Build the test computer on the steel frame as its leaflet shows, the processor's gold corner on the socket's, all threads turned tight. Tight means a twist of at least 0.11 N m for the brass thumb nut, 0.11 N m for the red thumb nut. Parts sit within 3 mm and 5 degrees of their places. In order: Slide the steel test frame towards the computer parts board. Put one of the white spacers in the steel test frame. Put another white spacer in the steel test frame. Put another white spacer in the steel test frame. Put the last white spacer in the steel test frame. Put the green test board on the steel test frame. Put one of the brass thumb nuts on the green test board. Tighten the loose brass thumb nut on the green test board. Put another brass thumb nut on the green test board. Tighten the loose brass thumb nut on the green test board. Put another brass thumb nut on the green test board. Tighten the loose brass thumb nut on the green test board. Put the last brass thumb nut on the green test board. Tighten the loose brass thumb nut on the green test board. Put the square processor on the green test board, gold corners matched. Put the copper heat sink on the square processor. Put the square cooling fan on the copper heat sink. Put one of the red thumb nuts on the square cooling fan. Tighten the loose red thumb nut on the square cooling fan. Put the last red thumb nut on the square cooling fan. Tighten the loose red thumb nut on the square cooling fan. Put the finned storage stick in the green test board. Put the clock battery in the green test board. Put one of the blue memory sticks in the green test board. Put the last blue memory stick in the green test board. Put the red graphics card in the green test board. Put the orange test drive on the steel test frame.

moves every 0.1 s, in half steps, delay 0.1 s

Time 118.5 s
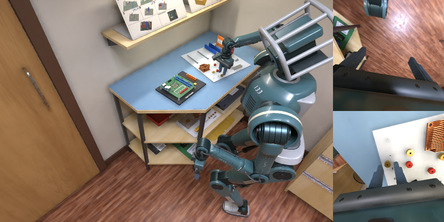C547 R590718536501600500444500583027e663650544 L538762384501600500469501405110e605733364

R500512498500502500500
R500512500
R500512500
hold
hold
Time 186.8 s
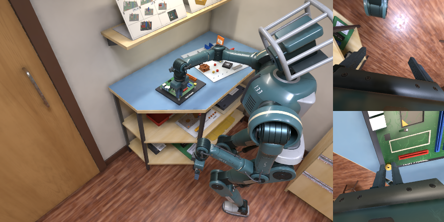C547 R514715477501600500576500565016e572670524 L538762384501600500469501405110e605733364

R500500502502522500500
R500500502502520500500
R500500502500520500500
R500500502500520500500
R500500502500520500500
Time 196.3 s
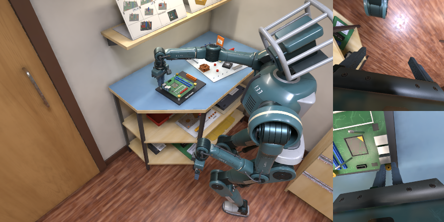C547 R487714504501600499428500430015e561661509 L538762384501600500469501405110e605733364

R498500502502542500500
hold
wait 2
R500500500500500500500
hold
hold
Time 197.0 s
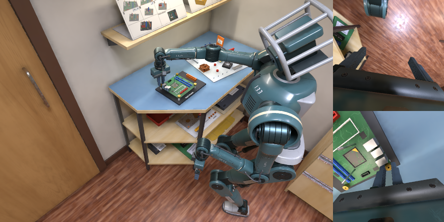C547 R486714504501600499413500450015e561662509 L538762384501600500469501405110e605733364

hold
R500500500500500500510
R500500500500500500508
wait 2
R500498500
R500488500
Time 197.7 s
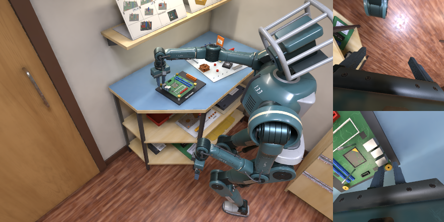C547 R486714504501600499413500450023e561661509 L538762384501600500469501405110e605733364

R498484502
R498488502
R500496500500500500476
hold
hold
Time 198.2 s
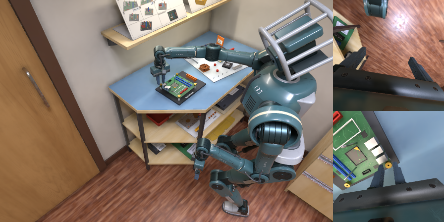C547 R486712504501600499413500450016e561660509 L538762384501600500469501405110e605733364

hold
hold
hold
R500504500
R500510500
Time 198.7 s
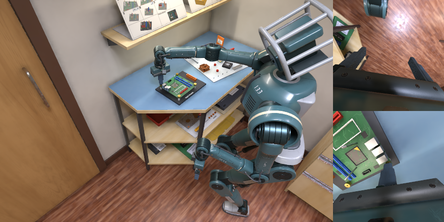C547 R486712504501600499413500450000e561660509 L538762384501600500469501405110e605733364

R500514500500516500500
R500510500500560500500
R500506500500600500500
R500506500500620498500
R500506500500622498500
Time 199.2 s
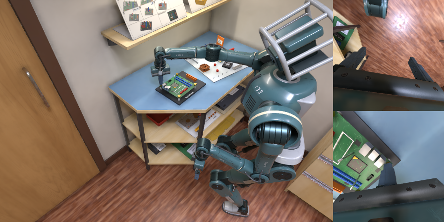C547 R486713504500600499400500495000e561661509 L538762384501600500469501405110e605733364

R500506500500622498500
R500506500500620500500
R500506500500620500500
R500506500500620500500
R500506500500622498500
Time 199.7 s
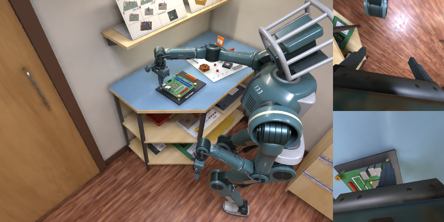C547 R486713504500600500448500585000e561662509 L538762384501600500469501405110e605733364

R500506500500622498500
R500506500500622498500
R500506500500622500500
R500506500500620500500
R500506500500622500500
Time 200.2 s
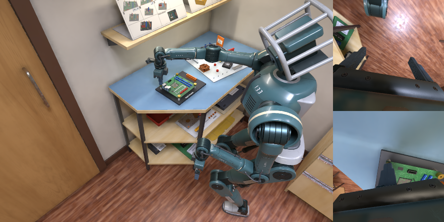C547 R486713504500600500550500587000e561662509 L538762384501600500469501405110e605733364

R500506500500622498500
R500506500500620498500
R500506500500620500500e500514498
R500506500500622500500
R500506500500622500500
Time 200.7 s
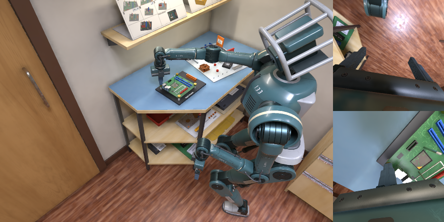C547 R486713504500600500600500498000e561664508 L538762384501600500469501405110e605733364

R500506500500622498500
R500506500500622498500
R500506500500604500500
R500506500500560500500
hold
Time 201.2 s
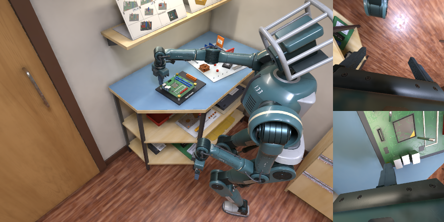C547 R486713504500600500554500416000e561665508 L538762384501600500469501405110e605733364

hold
R500500500
R500496500500492500500
R500496500500452500500
R500496500498406500500
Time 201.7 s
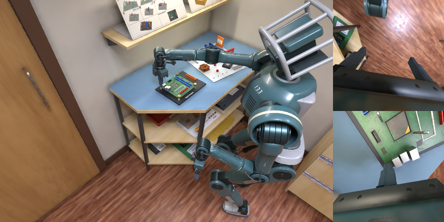C547 R486713504501600500556500417000e561664508 L538762384501600500469501405110e605733364

R500498500498382500500
R500500500500374502500
R500500500500376502500
R500500502500374500500
R500500500500376500500
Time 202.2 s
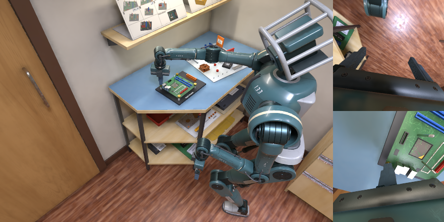C547 R486713504501600500600499507000e561663509 L538762384501600500469501405110e605733364

R500500500500374500500
R500500500500374502500
R500500500500376502500
R500500500500376500500
R500500500500374500500
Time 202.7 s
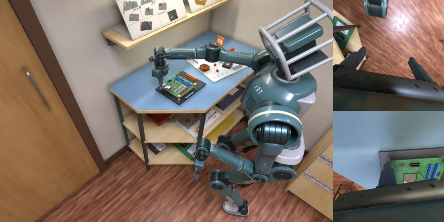C547 R486713504500600500548500588000e561662509 L538762384501600500469501405110e605733364

R500500498500376500500
R500500500500376500500
R498500500500374500500
R498500500498374500500
R500500500498376500500
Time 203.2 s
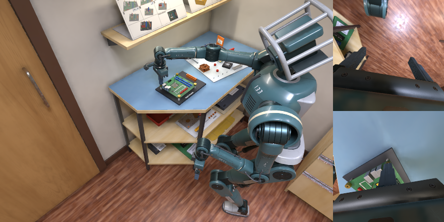C547 R486713504501600500442500582000e561661509 L538762384501600500469501405110e605733364

R500500500500376500500
R500500500500374502500
R500498500500374500500
R502500502500374500500
R500500500500382500500
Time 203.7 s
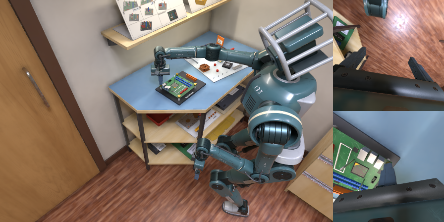C547 R486713504501600500404501474000e561660509 L538762384501600500469501405110e605733364

R500506500500424500500
R500510498500478500500
R500510498500544500500
R500506500500596500500
R500506500500622500500e498512498
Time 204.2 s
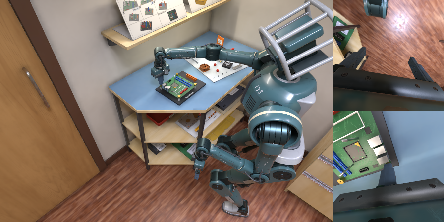C547 R486713504501600500417500444000e561660509 L538762384501600500469501405110e605733364

R500506500500626500500
R500506500500628500500
R500506500500626500500
R500506500498626500500
R500506500498628500500
